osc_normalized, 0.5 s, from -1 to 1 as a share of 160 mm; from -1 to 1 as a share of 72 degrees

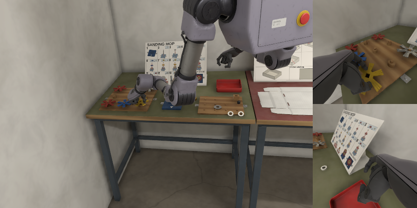R 598 -196 906, -8 40 -91, 99 10 -4, 21, tips 15 22 109, 23 71 110, 5 44 74, -11 40 66, -27 37 59. L 560 365 824, 28 -30 -91, -66 -75 4, 19, tips 15 -22 124, 22 -68 125, 5 -44 70, -11 -40 62, -27 -38 56. Base. Camera -720 610 1494, 85 -23 -47, -31 -95 -10

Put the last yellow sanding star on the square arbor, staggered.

[0.000, 0.000, 0.000, 0.000, 0.000, 0.000, 0.56, 0.000, 0.000, 0.000, 0.000, 0.000, 0.000, 0.000, 0.000, 0.000, 0.000, 0.000, 0.000, 0.000, 0.000, 0.000, -0.094, -0.382, 0.567, 0.003, -0.001, -0.191, 0.93, 0.009, -0.044, -0.016, -0.001, 0.037, -0.015, 0.000, -0.001, -0.029, 0.000, -0.006, -0.020, -0.001, -0.008, -0.018, 0.000, 0.000, 0.000]
